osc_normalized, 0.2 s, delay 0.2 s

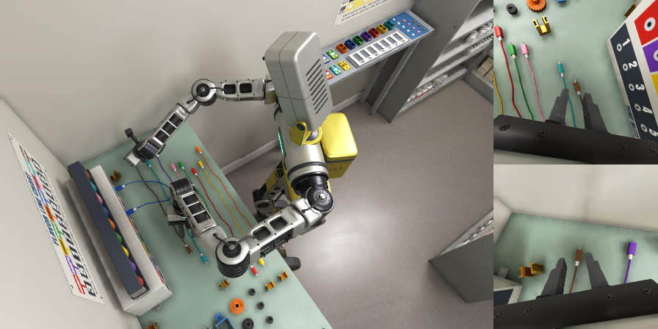R 669 -191 71, 49 -41 -77, -64 -77 0, 33. L 451 195 128, 2 41 -91, 100 -4 0, 25. Base. Camera 349 559 1277, -11 -47 -88, -99 14 5

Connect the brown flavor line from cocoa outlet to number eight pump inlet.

[0.000, 0.000, 0.000, 0.000, 0.000, 0.000, 0.41, 0.040, 0.005, -0.079, 0.001, 0.003, 0.220, 0.55, 0.000, 0.000, 0.000]
